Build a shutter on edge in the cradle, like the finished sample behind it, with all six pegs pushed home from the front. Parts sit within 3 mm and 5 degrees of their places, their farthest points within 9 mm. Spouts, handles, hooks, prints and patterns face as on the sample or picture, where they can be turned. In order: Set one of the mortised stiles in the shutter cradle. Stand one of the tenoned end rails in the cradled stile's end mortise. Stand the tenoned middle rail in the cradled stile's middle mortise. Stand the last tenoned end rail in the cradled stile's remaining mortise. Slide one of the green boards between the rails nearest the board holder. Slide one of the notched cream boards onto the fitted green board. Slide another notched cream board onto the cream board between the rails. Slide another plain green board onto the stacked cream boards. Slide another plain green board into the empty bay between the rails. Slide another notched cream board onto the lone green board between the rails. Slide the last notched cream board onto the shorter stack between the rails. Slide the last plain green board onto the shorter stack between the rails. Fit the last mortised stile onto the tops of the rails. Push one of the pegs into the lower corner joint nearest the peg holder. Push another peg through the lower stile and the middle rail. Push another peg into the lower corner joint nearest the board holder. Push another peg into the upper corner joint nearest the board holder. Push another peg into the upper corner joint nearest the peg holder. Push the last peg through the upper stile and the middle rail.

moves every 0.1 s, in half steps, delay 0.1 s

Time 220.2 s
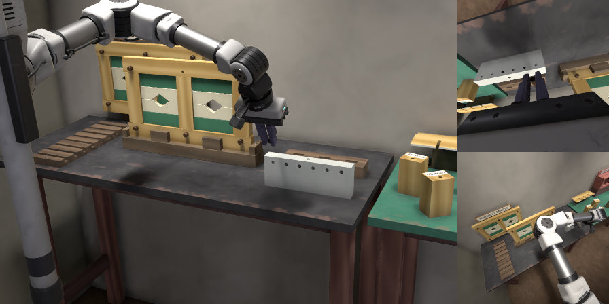C522 R518627575520590539410500545011e434553596

R425454565497500502500
R428454566
R428454566
R428456566498500501500
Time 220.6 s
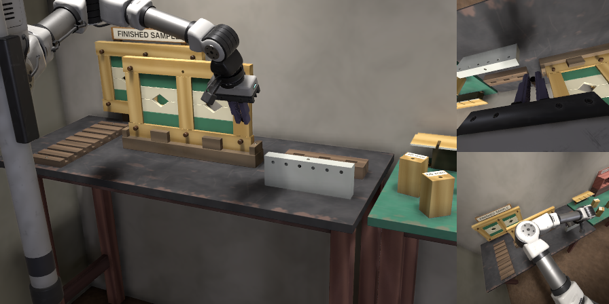C522 R503618589519591538411500545011e415545603

R429454567e402482511
R428456569498498501500
R427456567
R427456567498500501500e407514503
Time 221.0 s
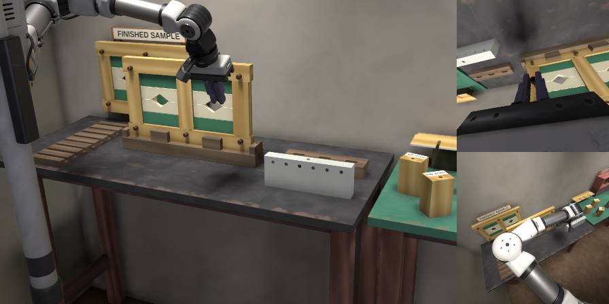C522 R488609603518591537410500544011e394540606

R427458567497500502500e411526503
R425464568e417514494
R425464568e421496485
R424470563499500503500e423500484
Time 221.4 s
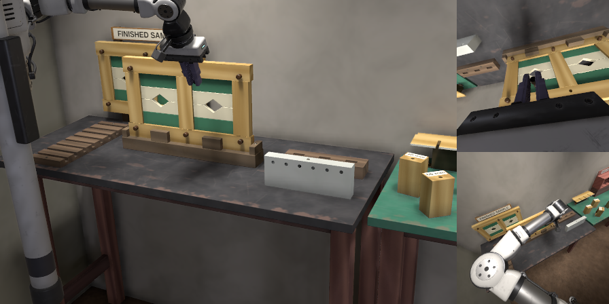C522 R473600617517592535410500544011e375542606

R429478560e431502483
R447494551
R467508541
R489520531
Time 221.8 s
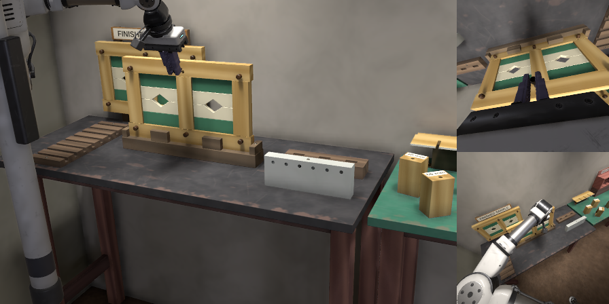C522 R460597629517592535410499544011e361543603

R503524522
R506516513
hold
hold
